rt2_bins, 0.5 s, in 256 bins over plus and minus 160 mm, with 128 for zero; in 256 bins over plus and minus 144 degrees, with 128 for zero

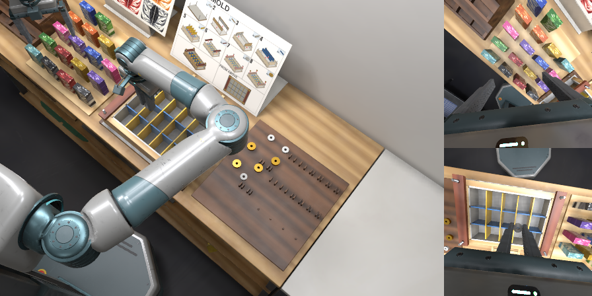R 552 -87 168, 0 -1 -100, 21 98 0, 23. L 599 307 223, 0 0 -100, 64 -76 0, 128. Camera 45 -619 1379, 36 19 -91, 47 -88 0

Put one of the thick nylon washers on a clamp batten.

0 90 208 128 128 128 128 255 128 128 128 128 128 128 0
